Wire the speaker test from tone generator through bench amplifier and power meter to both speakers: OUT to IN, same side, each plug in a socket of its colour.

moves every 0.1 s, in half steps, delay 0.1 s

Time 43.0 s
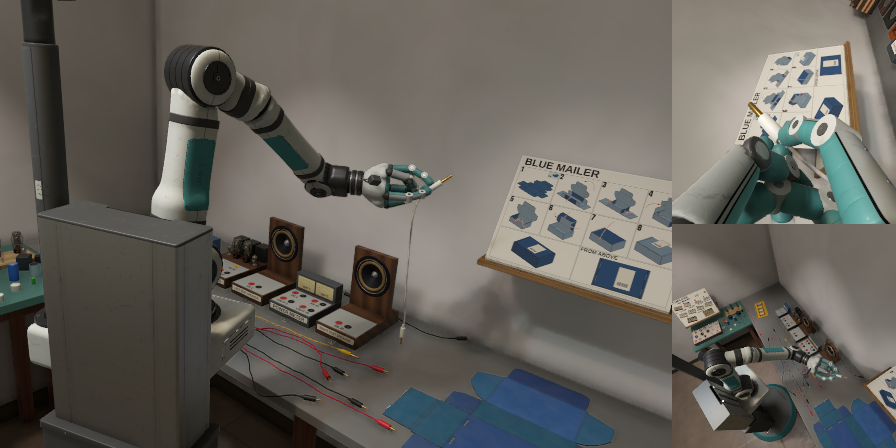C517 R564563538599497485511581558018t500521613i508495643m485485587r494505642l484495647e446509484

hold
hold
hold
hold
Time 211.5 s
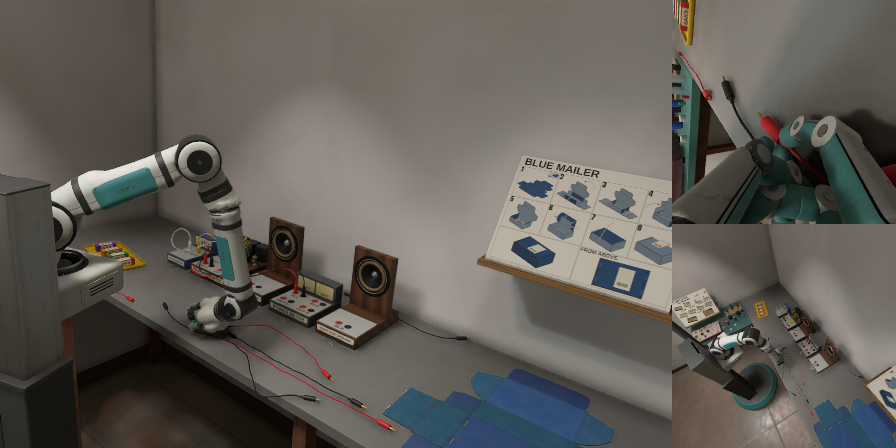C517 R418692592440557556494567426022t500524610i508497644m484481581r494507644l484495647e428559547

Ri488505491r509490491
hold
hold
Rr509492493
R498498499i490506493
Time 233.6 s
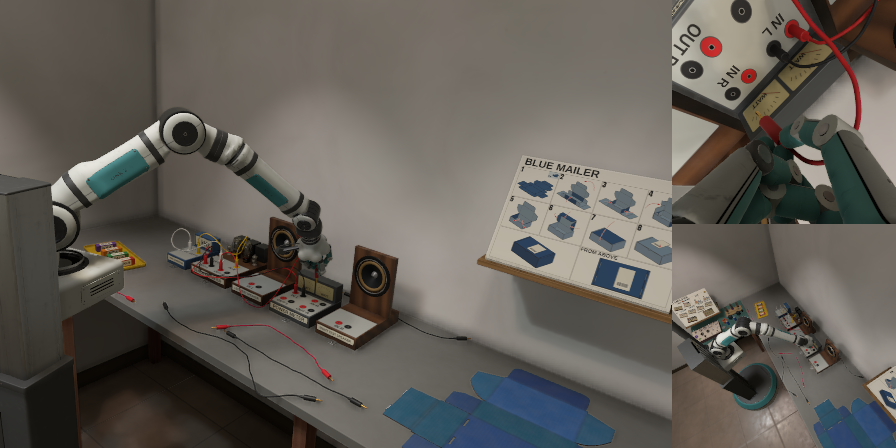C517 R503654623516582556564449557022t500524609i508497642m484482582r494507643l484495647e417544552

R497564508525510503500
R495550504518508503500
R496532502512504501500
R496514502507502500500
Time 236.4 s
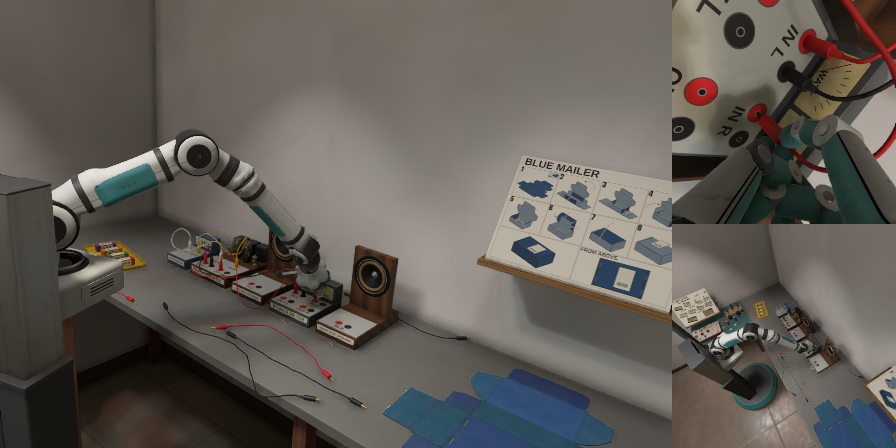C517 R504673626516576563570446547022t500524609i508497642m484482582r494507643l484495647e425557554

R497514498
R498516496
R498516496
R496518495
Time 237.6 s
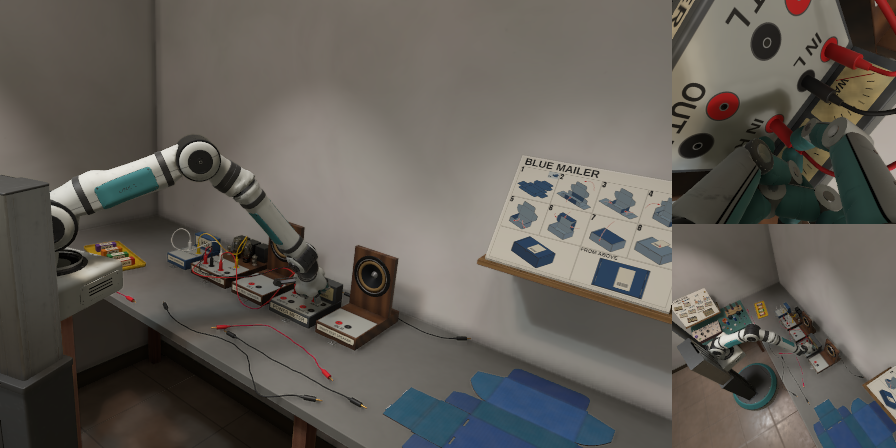C517 R504678624517575564569445547025t500524610i513504643m484481581r499514643l484495647e426560554

R496514502
R498506506
R498500506
R498494506
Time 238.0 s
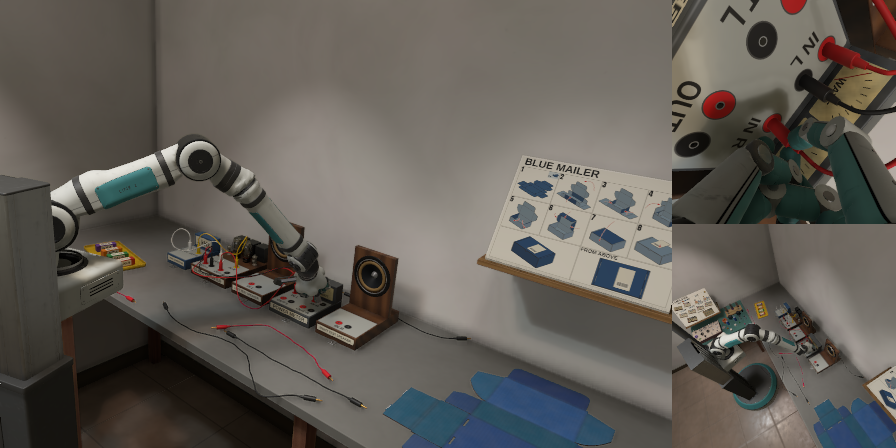C517 R504677624517576563570446547023t500524609i512502643m484482582r497511643l484495647e426560554

R498490506
R498490503i489504493r508491493
Ri490506493
R498492499i491507494r510494493
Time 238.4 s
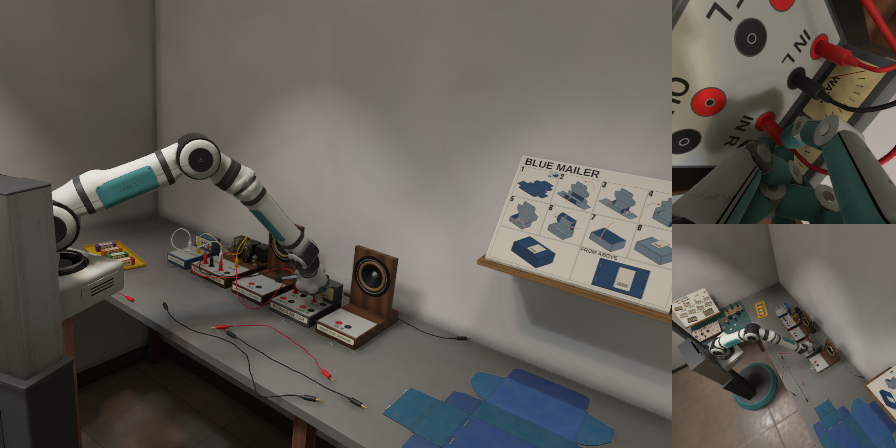C517 R504676625516576563570446547022t500524610i508498642m484482581r494507643l484495647e425559555

hold
R498494499
hold
Ri506498500r496505500
hold
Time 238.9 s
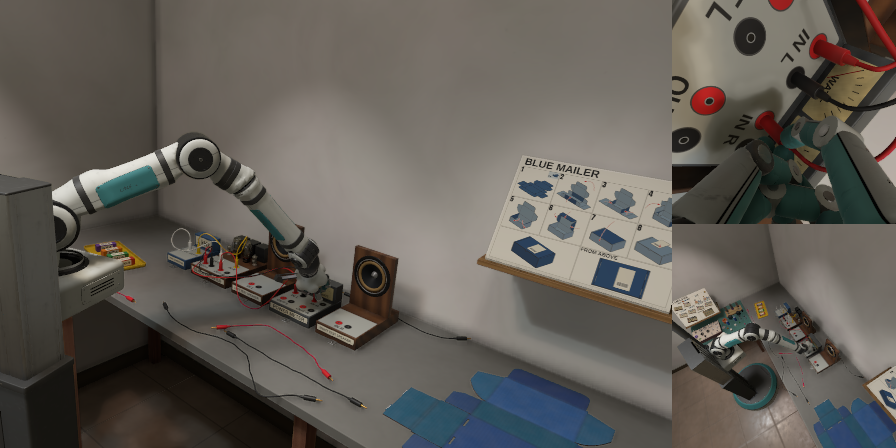C517 R504676625516576563570446547022t500524609i508498643m484482582r494507643l484495647e425559555

Ri506498500
Ri507498501r496506501
Ri505498503r498504503
Ri502499503r500501503
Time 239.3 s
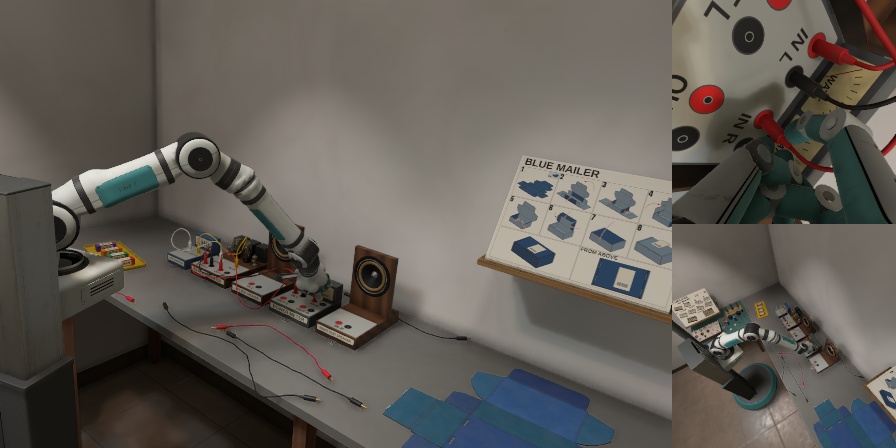C517 R504675626516576563570446547027t500524609i515496643m484482581r490513643l484495647e425559555

Ri498500502r502498502
Ri498500501r501498501
Ri499500501r501499501
Ri500500501r500500501
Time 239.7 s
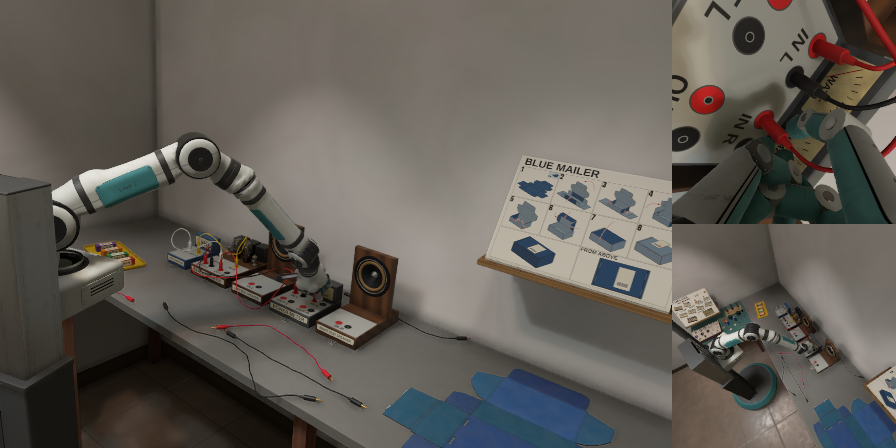C517 R504675625516576563570446547027t500524609i516495646m484482582r490513646l484495647e425559555

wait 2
R496494492
R493488483500502503500
R484480467501506506500
R475474455497508510500
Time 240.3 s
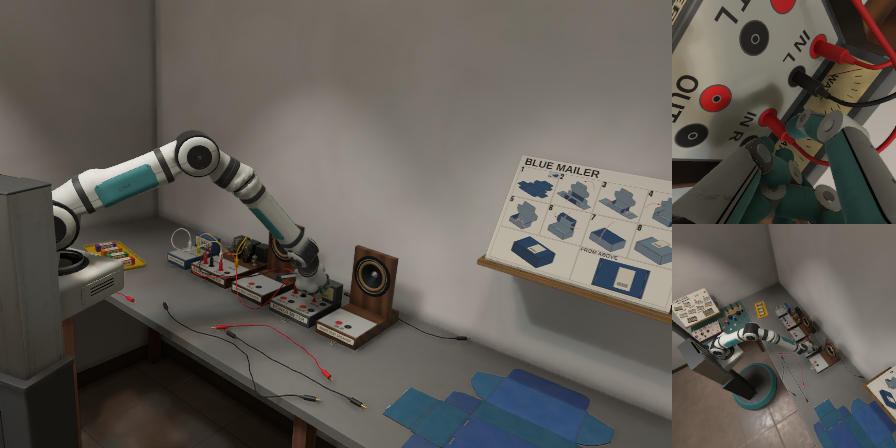C517 R503674623516576563571447546027t500524610i516495647m484481581r490513646l484495647e425557554

R466472451497514518500
R459474451495520524500
R454476455496522527500
R453476456496524529500
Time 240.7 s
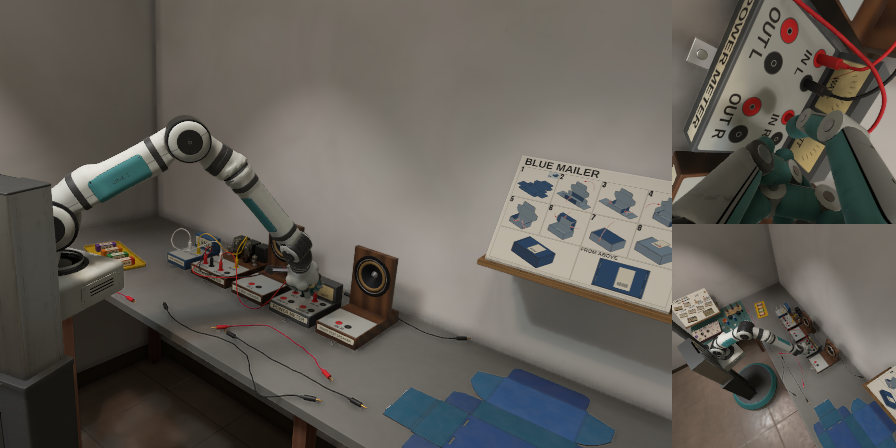C517 R496669613512580559583459538027t500524609i516495647m484482582r490513646l484495647e421548549

R453478456496524529500
R453478456495524528500
R450480460495522528500
R451482462496522529500
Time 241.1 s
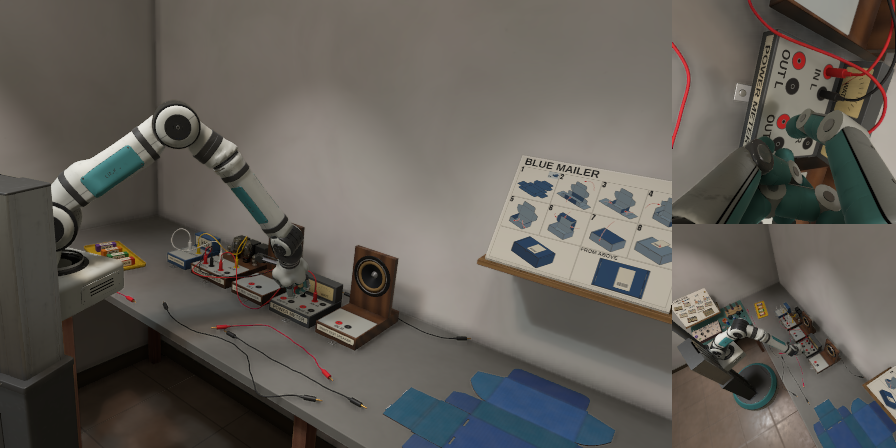C517 R485665603505583555595479522027t500524609i516495647m484482581r490513646l484495647e416540545

R448484466496524529500
R446484469495524528500
R444486475493524530500
R442488478495524531500
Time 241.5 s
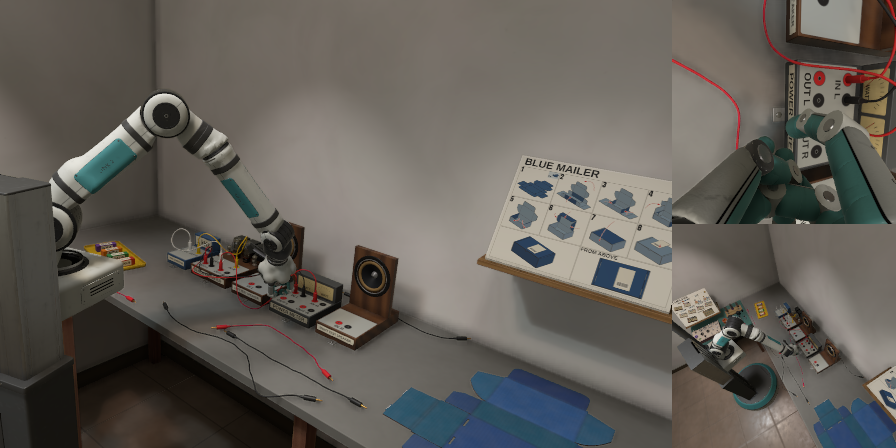C517 R474662596497585552600500505027t500524609i516495647m484482582r490513646l484495647e411534541

R441490483496522529500
R439492486496522529500
R437494489495524528500
R435496491495524528500
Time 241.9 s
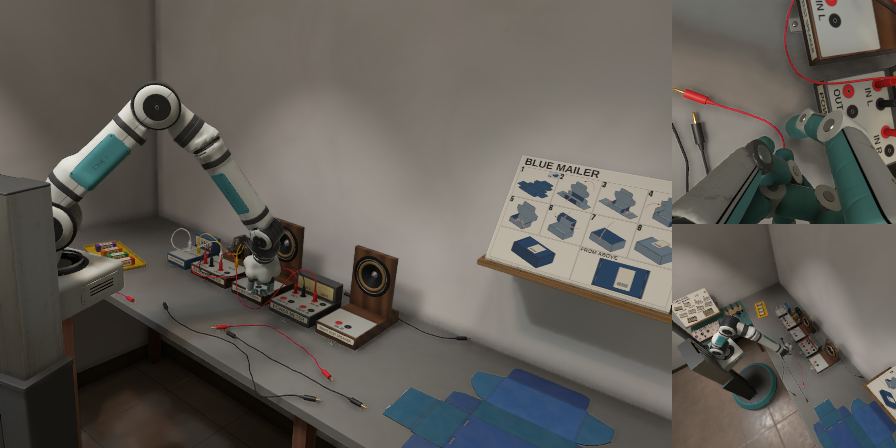C517 R461660593487585551597523487027t500524609i516495647m484482581r490513646l484495647e407530540

R434498492496524529500
R436498493496524529500
R435498495496522529500
R435498495496522529500
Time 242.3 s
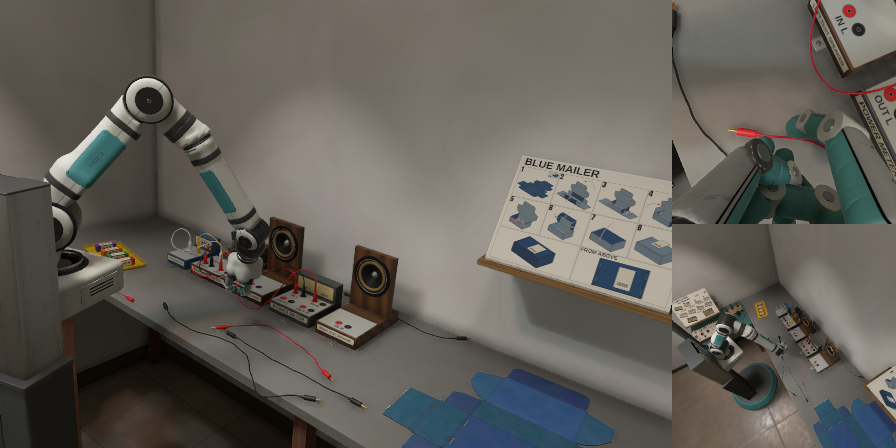C517 R447660591479583551585541469027t500524609i516495647m484482581r490513646l484495647e403526539

R433498494495524528500
R434498492495524528500
R436498493497524528500
R435498495497524528500
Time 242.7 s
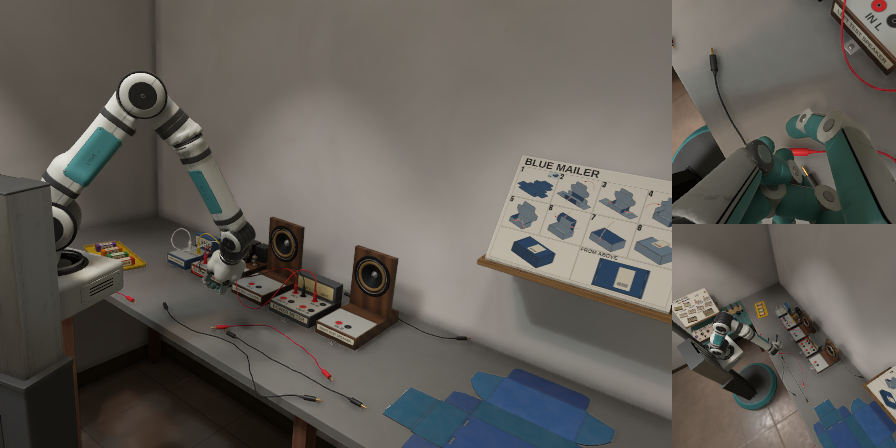C517 R432659590471580553568556453027t500524609i516495647m484482582r490513646l484495647e400524538

R435500495496524529500
R437500495496522529500
R439504496496522529500
R441508497495524528500
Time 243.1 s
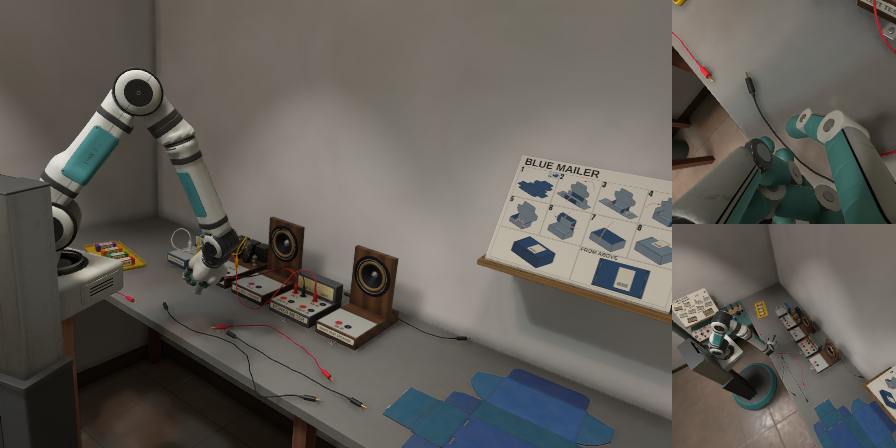C517 R419659590464574557545567441027t500524610i516495647m484481581r490513646l484495647e398523538

R447514499495524528500
R450520501496524529500
R456528503496524529500
R461534506497524528500
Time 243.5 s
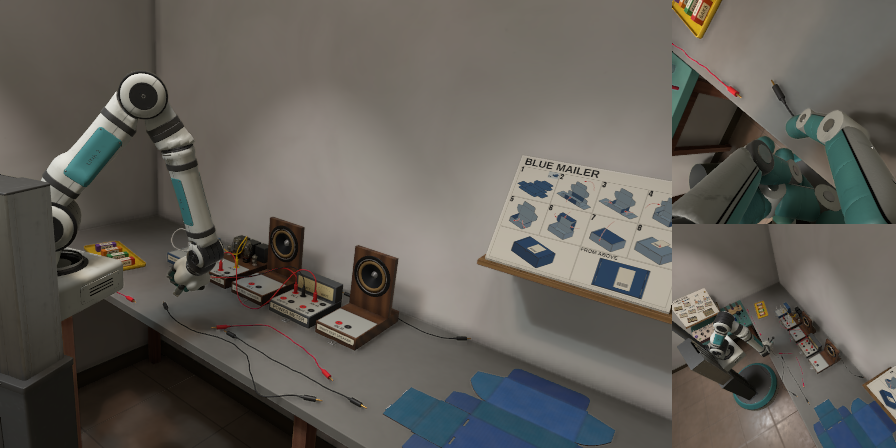C517 R406664590459567562514572432027t500524609i516495647m484482582r490513646l484495647e402526540

R467544508497524528500
R470550511495524528500
R476552513496522527500
R481550513497520525500
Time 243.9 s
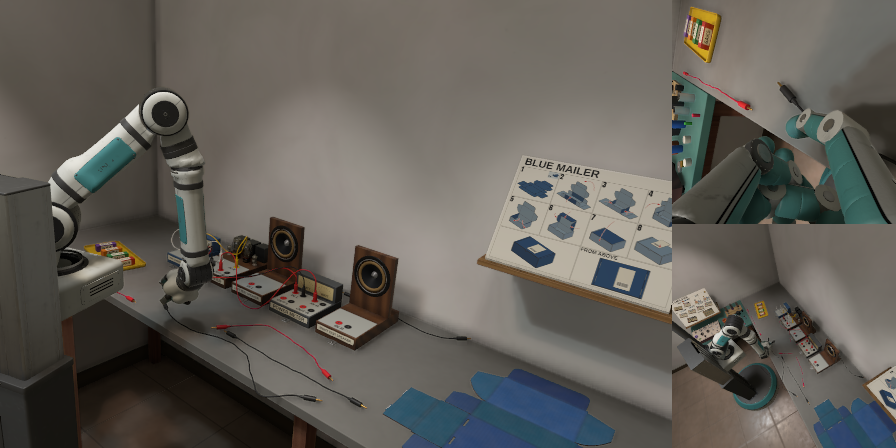C517 R399674593457560568487570430027t500524610i516495647m484481581r490513646l484495647e413536545

R486540510497516518500
R489526505497512510500
R494512501498506506500
hold
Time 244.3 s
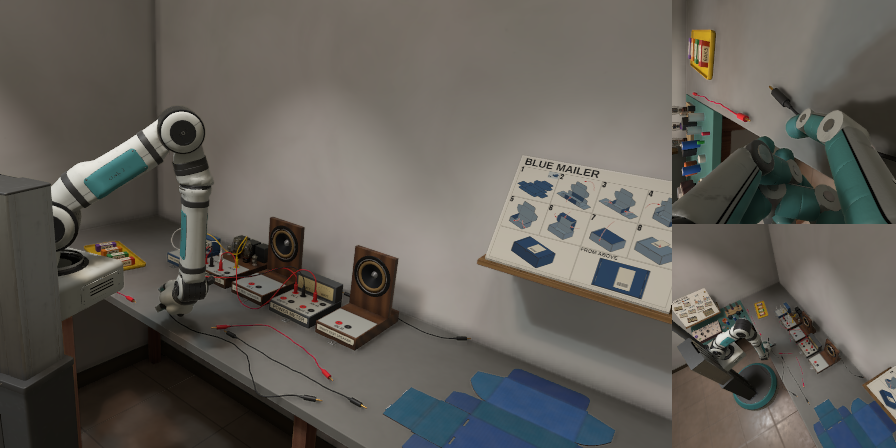C517 R397681595457557570474567430027t500524609i516495647m484482582r490513646l484495647e418543548

hold
hold
R491502509
R485508521501502498500
R477518535
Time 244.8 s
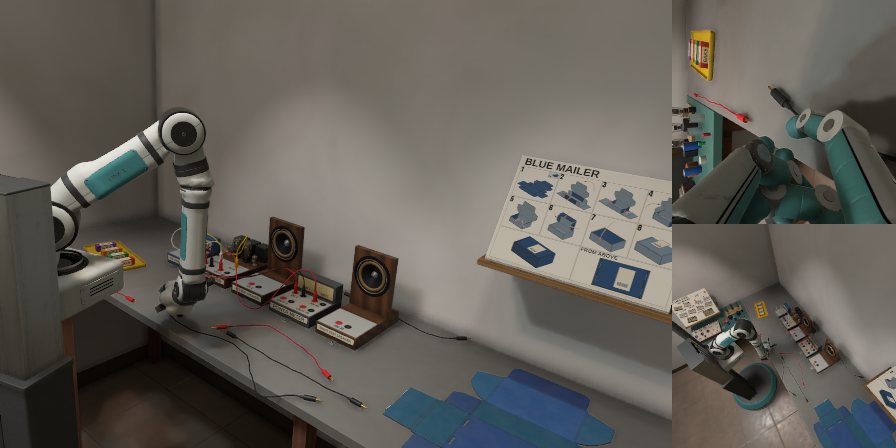C517 R396681596457557570473567430027t500524610i516495647m484481581r490513646l484495647e418545551

R471524543500504500500
R473526542500504500500
R478526534501504498500
R487526522
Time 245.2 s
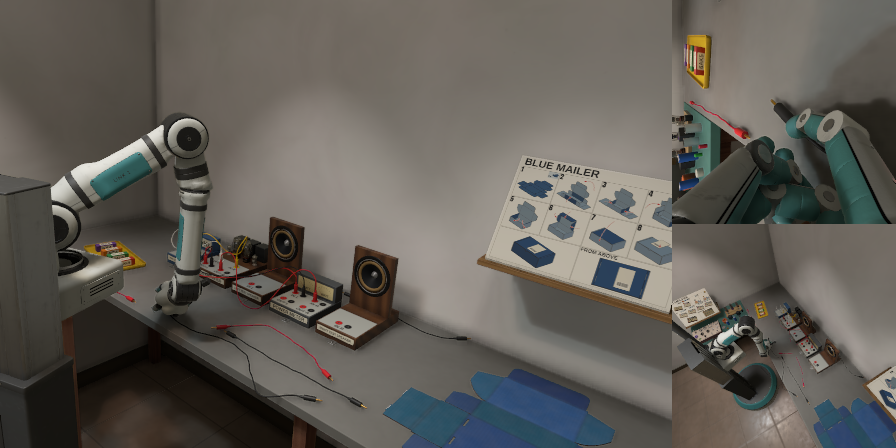C517 R391686604459557571472567431027t500524609i516495647m484482582r490513646l484495647e417549559

R491524509
R496518502
R500512500
hold
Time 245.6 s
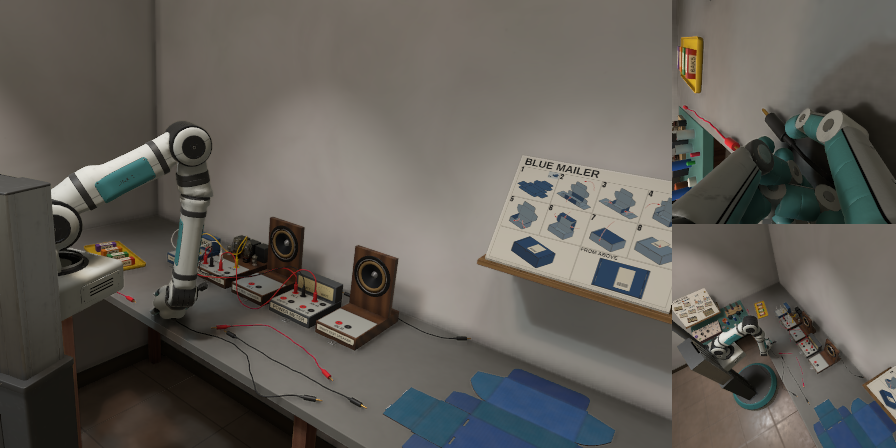C517 R390691607460557572472567432026t500524609i515494646m484482581r490512646l484495647e418554564

R498504499i504503502r503504502
Ri506506502r505507502
Ri508508503r506510503
Ri496509499r511500499
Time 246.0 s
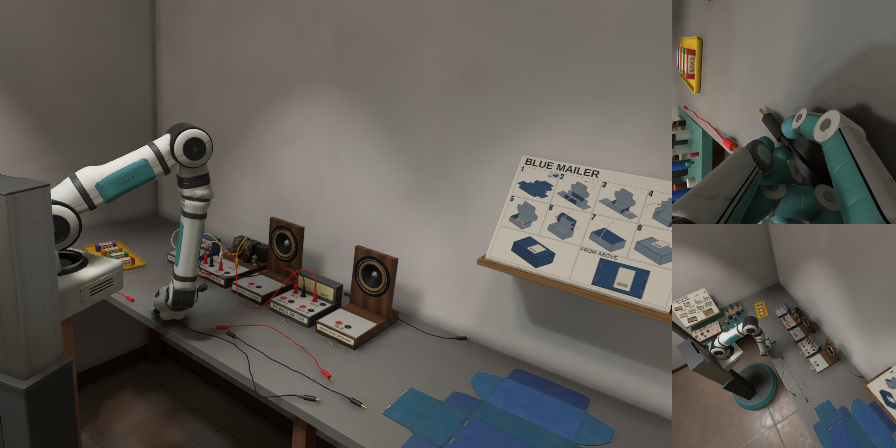C517 R390692607460556572472567432026t500524609i514493646m484482582r489510646l484495647e418555564

Ri489509492r513493492
hold
Ri496505496r507498496
Ri498506498r506501499
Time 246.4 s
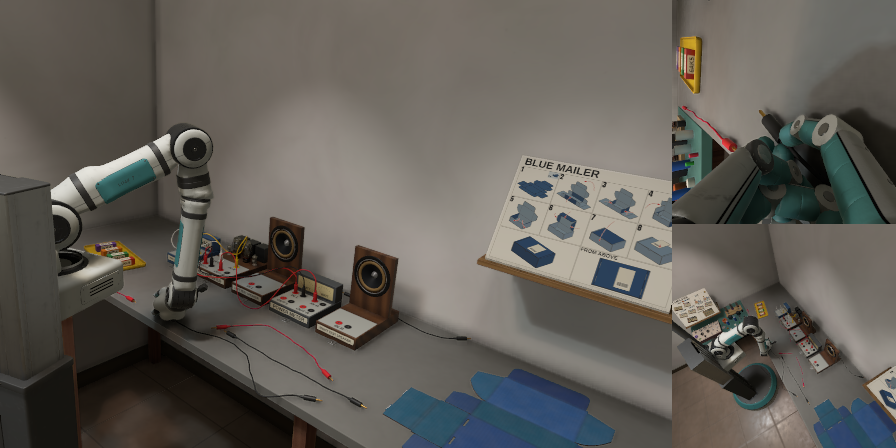C517 R390692608460556572472567432022t500524609i509496643m484482581r494506643l484495647e418555564

Ri499506499r506502499
hold
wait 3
Ri491503496r506492496
Ri488505491r508490491
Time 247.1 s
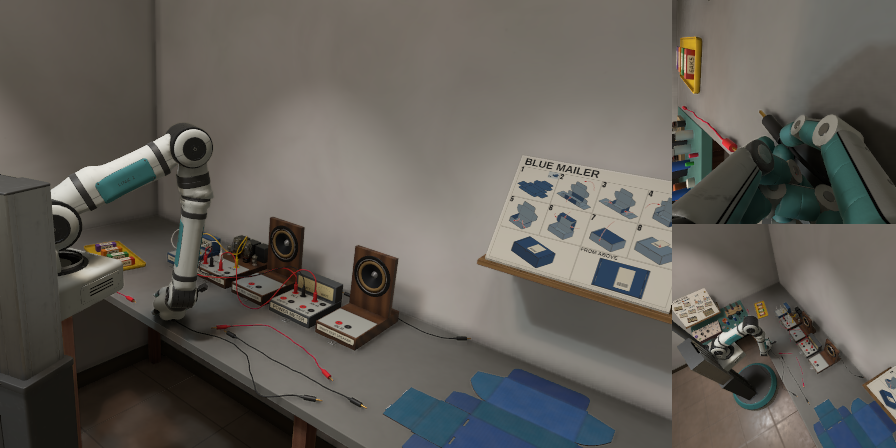C517 R390692608460556572472567432022t500524609i509497644m484482582r494507643l484495647e418555564

hold
Ri489506491
Rr509492492
Ri490506493
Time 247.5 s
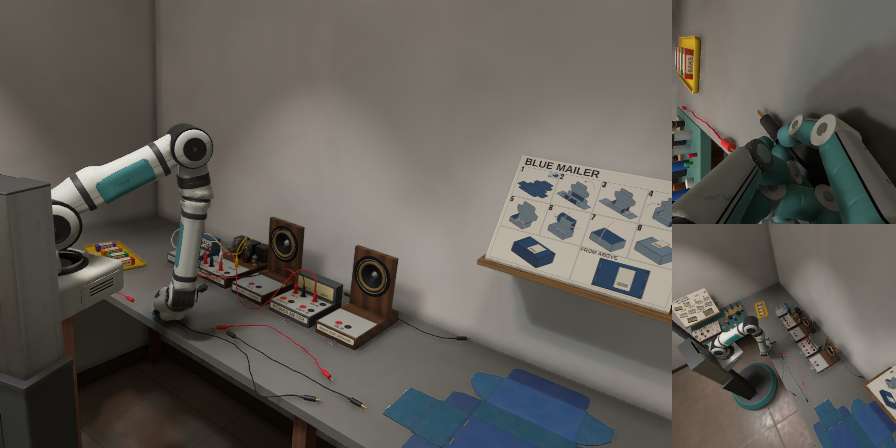C517 R390692608460557572472567431021t500524609i507495643m484482582r494505643l484495647e418555564

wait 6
R501500498
hold
hold
hold
R498488499
R497478500
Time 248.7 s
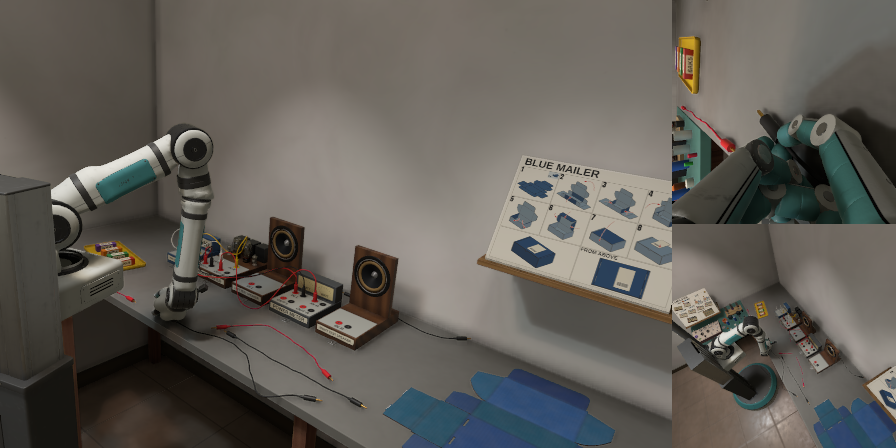C517 R390692608460557572472567431021t500524609i507495643m484482582r493505643l484495647e418555564

R496464509502496497500
R492456521503492492500
R485456541506486485500
R481462560510480480500
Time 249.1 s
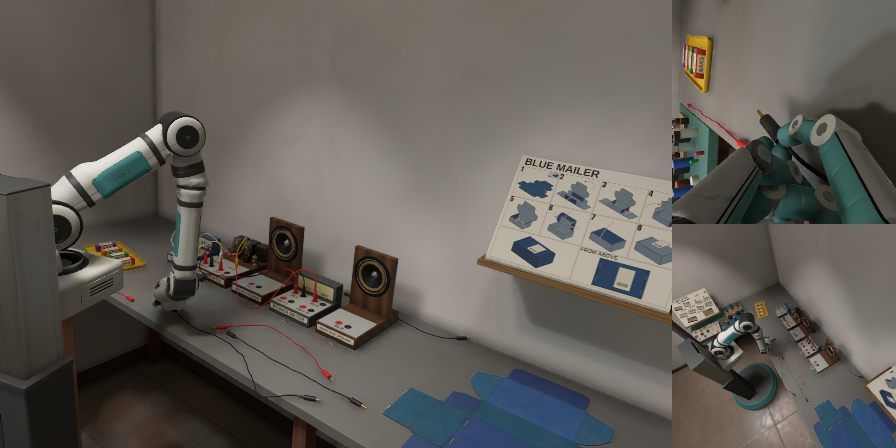C517 R388684613459558571480570432021t500524609i507495643m484482581r493505643l484495647e410546565

R476470574512476477500
R476476579510474475500
R475478580511474474500
R476476581511474474500
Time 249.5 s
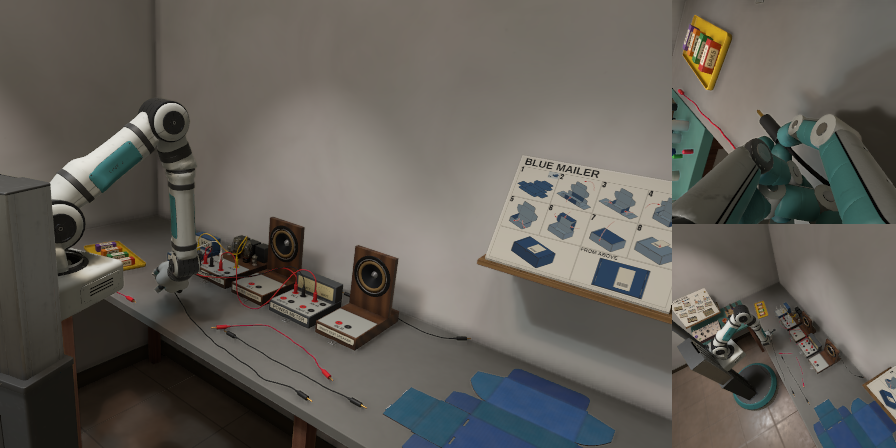C517 R383678630457560567507577436021t500524609i507495643m484482582r493505643l484495647e398541573

R475478580511474474500
R475478580511474474500
R479478578511476474500
R482478573511474474500
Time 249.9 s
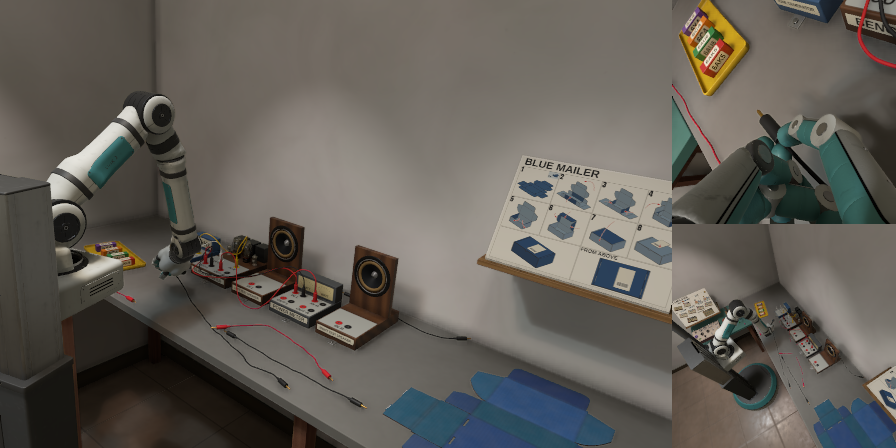C517 R378674646456563564531578445021t500524609i507495643m484482582r493505643l484495647e389539577

R490478562511474474500
R501478550513474475500
R513476537513474475500
R521476525511476474500
